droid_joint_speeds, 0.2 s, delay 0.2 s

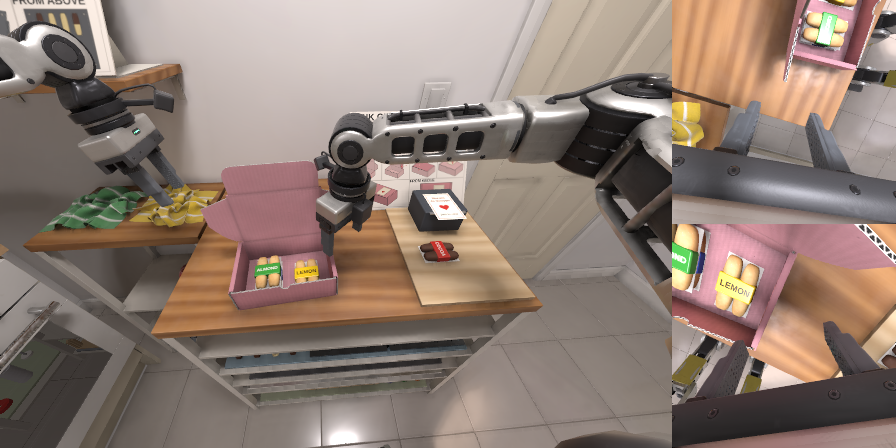R joints 99 30 -101 102 93 -79 33, 445 -87 133, 8 3 -100, 61 -79 3, 82. L joints 109 42 -104 74 114 -87 -60, 529 234 230, -1 -21 -98, -100 1 0, 50. Torso joints 447. Base. Head -10 42. Camera 122 -14 467, 73 -13 -67, -17 -98 0

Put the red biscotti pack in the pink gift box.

[-0.02, 0.76, -0.01, -0.02, 0.02, -0.14, -1.91, 0.25, 0.00, 0.00, 0.00, 0.00, 0.00, 0.01, 0.00, 0.55, 0.003, 0.000, 0.000, 0.00, 0.00, 0.00]
